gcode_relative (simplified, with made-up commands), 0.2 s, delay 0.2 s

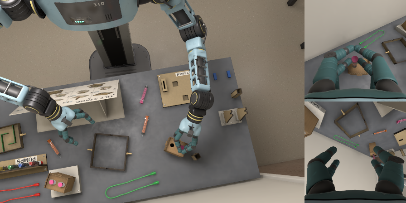R 476 -114 1050, 39 41 -82, -73 69 0, 84, tips 19 -50 131, 19 50 131, -19 50 131, -19 -50 131. L 589 264 979, 72 -39 -57, -47 -88 0, 0, tips 18 4 130, 19 -9 131, -19 -15 131, -19 13 131. Base. Camera 628 138 2101, -21 3 -98, 13 99 0

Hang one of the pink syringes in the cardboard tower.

T2 G91 G1 X0.0 Y0.2 Z-7.5
